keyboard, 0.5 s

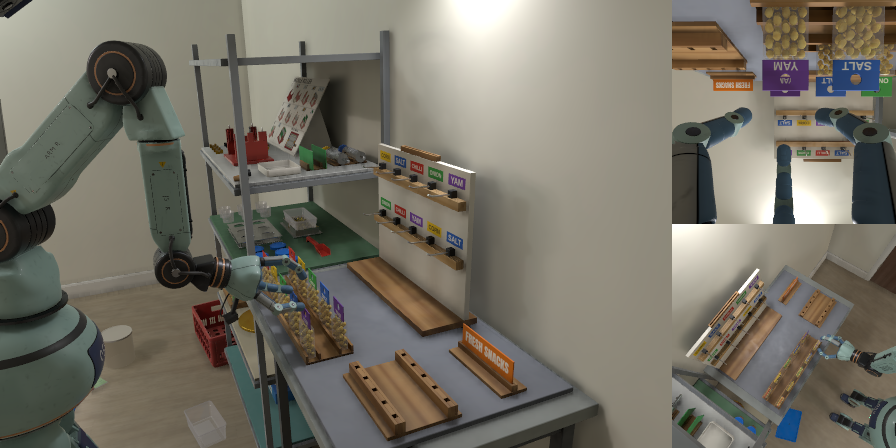R -101 455 968, 86 37 34, -14 -46 87, 65, tips 0 -49 146, 41 24 147, -21 12 148. Base. Camera 636, -1 31 95, 100 4 0

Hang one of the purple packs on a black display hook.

> z18 middle -19 10 -1
